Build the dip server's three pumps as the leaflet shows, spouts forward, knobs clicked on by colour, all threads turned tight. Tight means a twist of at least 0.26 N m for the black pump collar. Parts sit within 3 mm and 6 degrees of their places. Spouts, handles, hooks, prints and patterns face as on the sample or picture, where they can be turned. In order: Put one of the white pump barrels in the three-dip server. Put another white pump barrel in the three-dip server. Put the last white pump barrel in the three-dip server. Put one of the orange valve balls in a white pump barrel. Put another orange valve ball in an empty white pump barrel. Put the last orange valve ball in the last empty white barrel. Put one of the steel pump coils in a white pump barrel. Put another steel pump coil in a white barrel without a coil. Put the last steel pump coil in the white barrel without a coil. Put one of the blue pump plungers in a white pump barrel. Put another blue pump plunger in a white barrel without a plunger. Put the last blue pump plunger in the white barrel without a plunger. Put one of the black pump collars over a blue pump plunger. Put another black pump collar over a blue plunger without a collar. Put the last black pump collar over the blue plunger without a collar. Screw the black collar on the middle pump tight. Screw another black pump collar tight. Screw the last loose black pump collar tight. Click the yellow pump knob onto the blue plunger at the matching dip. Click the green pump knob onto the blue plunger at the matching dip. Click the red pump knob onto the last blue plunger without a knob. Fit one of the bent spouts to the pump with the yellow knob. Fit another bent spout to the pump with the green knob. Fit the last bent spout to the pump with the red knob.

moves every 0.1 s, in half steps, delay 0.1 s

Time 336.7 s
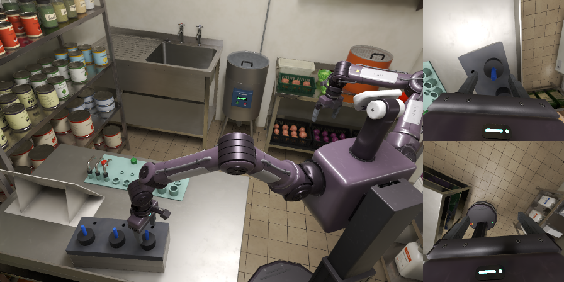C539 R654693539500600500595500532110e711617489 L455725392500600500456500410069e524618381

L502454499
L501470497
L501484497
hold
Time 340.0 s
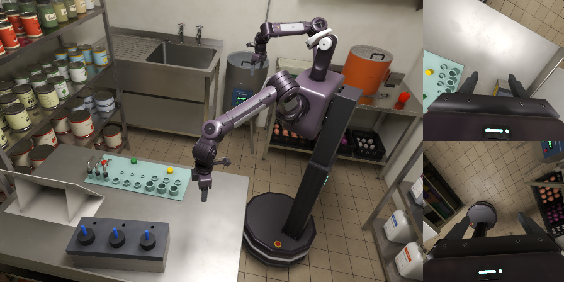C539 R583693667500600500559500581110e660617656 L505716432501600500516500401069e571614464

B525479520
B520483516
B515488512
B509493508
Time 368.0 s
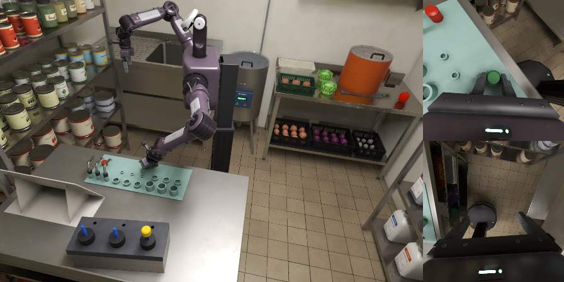C539 R383693656500600500495500600110e446617697 L428772525463582544576500565032e502663471

L491458461500484500500
L484456438500476500500
L478456419500468500500
L474456408501464502500
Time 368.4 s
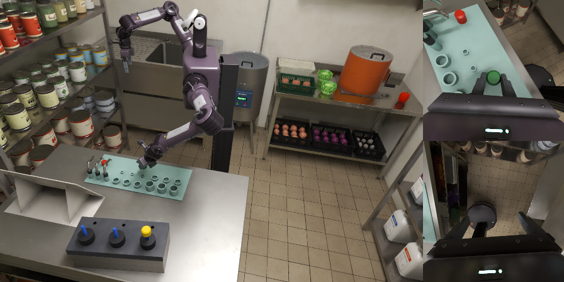C539 R383693656500600500495500600110e446617697 L425763514458582538566499575032e509657472

L474458403498464501500e531488511
L474458403498464501500e528496510
L474458403500462500500
L474458403500462500500
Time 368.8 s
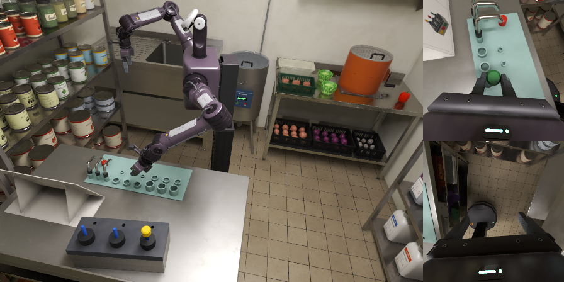C539 R383693656500600500495500600110e446617697 L419754492448582524542500591032e517654475

L474456403500464500500
L476456402500464500500
L476456402498462501500
L476458402498462501500
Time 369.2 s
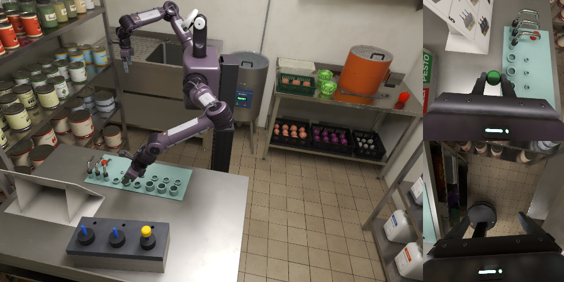C539 R383693656500600500495500600110e446617697 L413745470444582509515499599032e519653476

L477458404500464500500
L477456404500464500500
L478456402498462501500
L478456402498462501500
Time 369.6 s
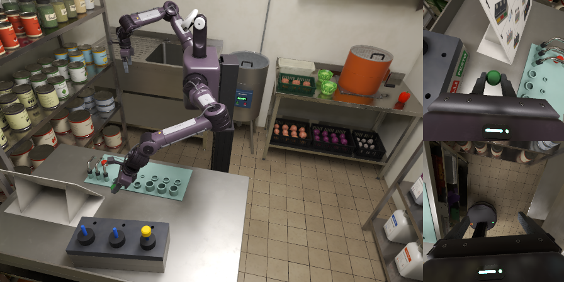C539 R383693656500600500495500600110e446617697 L408735445444582491483500599032e515655474

L479456404498464501500
L480456406500464500500
L479456404500462500500
L479456404497462499500
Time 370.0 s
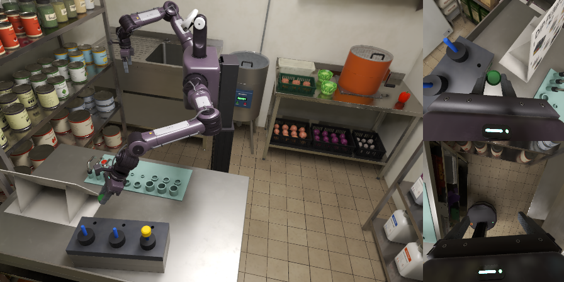C539 R383693656500600500495500600110e446617697 L403727425448582478459499591032e509658472

L481456405497462499500
L484460413498466501500
L485464423498470501500
L488474437498474501500
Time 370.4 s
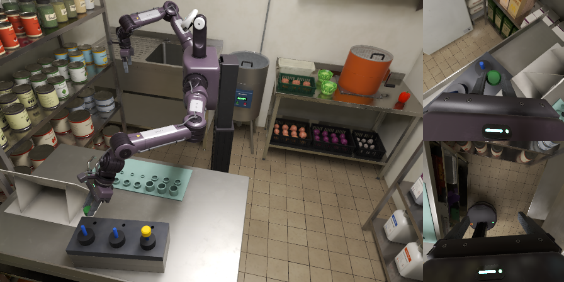C539 R383693656500600500495500600110e447617697 L399718405456582464436499577032e494665470

L491484453498480501500
L497494472497488499500
L499502485497494499500
hold
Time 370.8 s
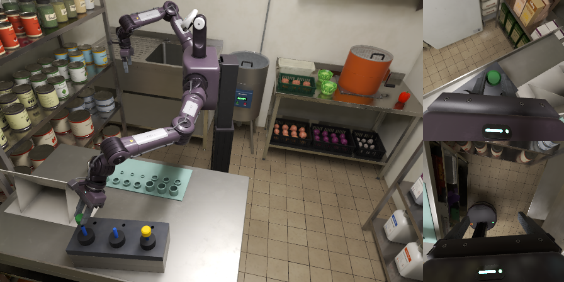C539 R383693656500600500495500600110e447617697 L397716395461582459427500568032e482669471

L503500501
hold
hold
hold
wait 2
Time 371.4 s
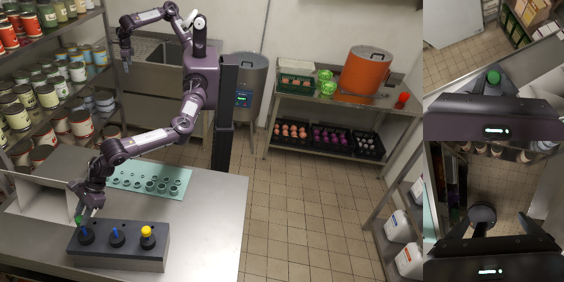C539 R383693656500600500495500600110e447617697 L397717395462582458427500568032e481669471

hold
hold
L505496503
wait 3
L503512503501500502500
L503526501
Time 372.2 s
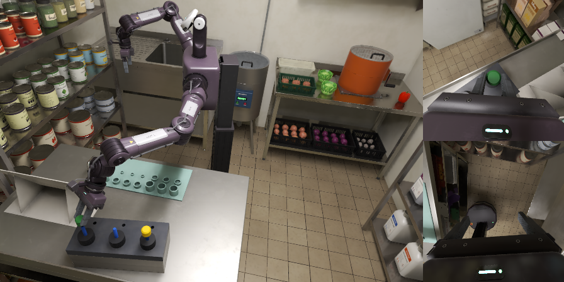C539 R383693656500600500495500600110e447617697 L397717394462582458427500568032e481669471

L504526499
L503518501
L503516503
L504516505500500500515
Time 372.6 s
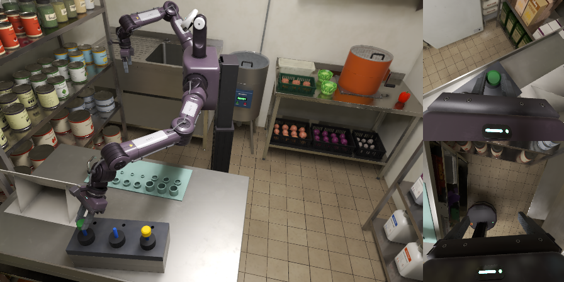C539 R383693656500600500495500600110e447617697 L397722394461582458427500568032e482670471

L503510503
hold
hold
hold
